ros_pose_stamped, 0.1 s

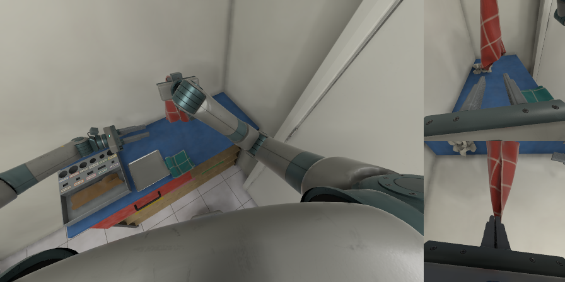R 667 38 1223, 89 21 -41, -20 98 6, 2. L 632 228 983, 35 -89 -28, -93 -37 2, 47. Base. Head -12 58. Camera 123 -12 1607, 51 -11 -85, -21 -98 0
right_pose: {position: {x: 0.6672, y: 0.0378, z: 1.2231}, orientation: {x: -0.070, y: 0.837, z: 0.081, w: 0.536}}
right_gripper: {position: 0.0019}
left_pose: {position: {x: 0.6320, y: 0.2280, z: 0.9834}, orientation: {x: 0.666, y: -0.444, z: 0.493, w: 0.342}}
left_gripper: {position: 0.0468}
base: {forward: 0.0000, left: 0.0000, turn_left: 0.000}
head: {pan: -0.210, tilt: 1.014}

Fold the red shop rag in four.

right_pose: {position: {x: 0.6683, y: 0.0376, z: 1.2216}, orientation: {x: -0.001, y: 0.840, z: 0.122, w: 0.528}}
right_gripper: {position: 0.0000}
left_pose: {position: {x: 0.6320, y: 0.2282, z: 0.9837}, orientation: {x: 0.666, y: -0.444, z: 0.493, w: 0.341}}
